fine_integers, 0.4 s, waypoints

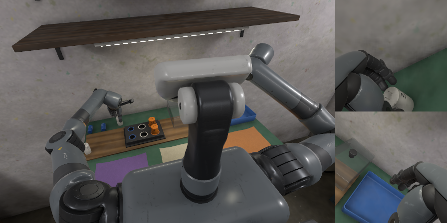R 499 -344 291, 0 0 -100, 100 0 0, 96, tips 17 -13 122, 29 106 124, 6 107 125, -18 107 121. L 768 194 54, 1 0 -100, -97 -26 -1, 42, tips 17 -19 124, 26 -77 125, 6 -77 124, -13 -40 66. Base. Camera -110 88 715, 78 -18 -61, -25 -97 -4
49927,-34444,29124,-22212,-22216,-1,9600,1683,-1267,12194,2905,10594,12350,560,10698,12462,-1797,10677,12109,76782,19381,5419,-24861,19133,-108,4208,1689,-1851,12364,2629,-7710,12465,560,-7708,12427,-1314,-4043,6583,0,0,0

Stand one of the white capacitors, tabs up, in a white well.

49938,-34452,29114,-22204,-22221,-4,9600,1682,-1267,12195,2905,10594,12350,560,10697,12462,-1797,10676,12109,76768,19380,5094,-24865,19128,-120,4399,1687,-1737,12338,2631,-7639,12483,560,-7609,12493,-1332,-4045,6606,0,0,0
